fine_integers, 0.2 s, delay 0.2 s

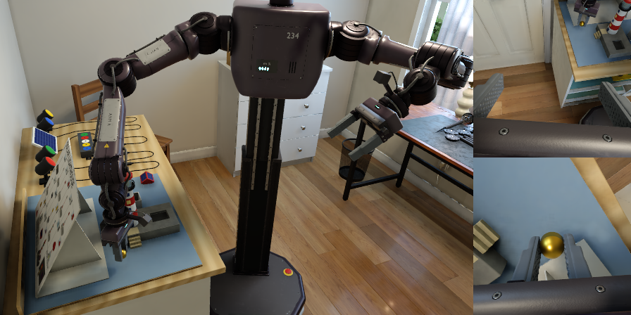R 454 -439 71, 0 0 -100, 99 -14 0, 26. L 491 127 485, 17 -75 -63, -98 -19 -4, 110. Base. Camera 1272 -140 879, -87 2 -50, 0 100 5
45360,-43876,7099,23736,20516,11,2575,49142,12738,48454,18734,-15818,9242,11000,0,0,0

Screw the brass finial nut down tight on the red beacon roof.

39389,-39392,12932,23761,20550,-12,56,49068,12781,48475,18731,-15803,9246,11000,-14,-3,2
